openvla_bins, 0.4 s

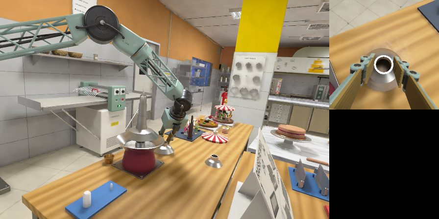R -3 191 1098, -28 69 66, 93 1 38, 47. Camera 1344, 9 -98 -20

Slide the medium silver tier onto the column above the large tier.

131 70 111 126 147 131 51
